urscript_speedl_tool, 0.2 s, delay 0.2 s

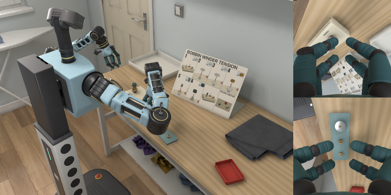R 8 883 1235, 5 100 4, 86 -7 50, 23, tips 19 -20 109, 19 20 109, -19 20 109, -19 -20 109. L -226 805 1570, 38 92 0, 25 -10 96, 12, tips 19 14 131, 19 -14 131, -19 -14 131, -19 14 131. Base. Camera 1032, -3 56 83, 100 5 0

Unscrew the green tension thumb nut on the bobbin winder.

speedl(in_tool([0.000, -0.002, -0.001, 0.00, 0.00, 0.00]), a=5) # right
rq_move(202) # right
set_thumb([0.000, 0.000, 0.000]) # right
set_index([0.000, 0.000, 0.000]) # right
set_middle([0.000, 0.000, 0.000]) # right
set_ring([0.000, 0.000, 0.000]) # right
speedl(in_tool([-0.140, 0.021, 0.088, 0.41, 0.30, 1.66]), a=5) # left
rq_move(228) # left
set_thumb([0.000, 0.000, 0.000]) # left
set_index([0.000, 0.000, 0.000]) # left
set_middle([0.000, 0.000, 0.000]) # left
set_ring([0.000, 0.000, 0.000]) # left
set_base([0.000, 0.000, 0.00])
